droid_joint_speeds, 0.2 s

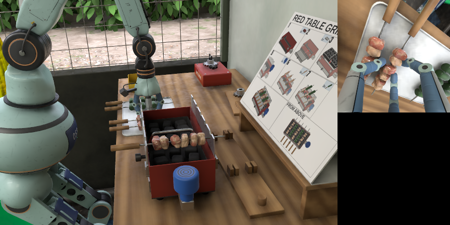R joints 1 22 134 1 16 -91, 319 -3 23, -1 0 -100, 0 100 0, 37, tips 0 -29 147, 21 13 147, -22 13 147. Torso joints 252. Base. Camera 279 -1024 507, 10 90 -42, 99 -13 -5

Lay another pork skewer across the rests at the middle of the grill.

[0.00, 0.00, 0.00, 0.00, 0.00, 0.00, 0.87, 0.000, 0.043, -0.013, -0.010, -0.010, -0.010, 0.036, -0.018, -0.010, 0.000, 0.000, 0.000, 0.00]
